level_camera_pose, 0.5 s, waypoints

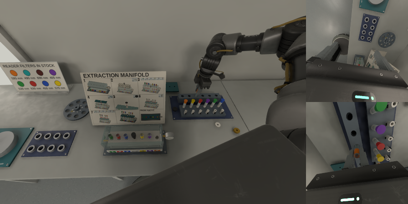R 279 532 503, 0 100 0, 3 0 -100, 16. L -525 246 118, 1 100 0, 3 0 100, 110. Base. Head -21 52. Camera 626, 0 79 62, 100 0 0
R570633376500600500503500400016 L369562279501600500503500600110 B500500500 E500500

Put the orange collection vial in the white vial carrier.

R570625376500600500503500400012 L369562280
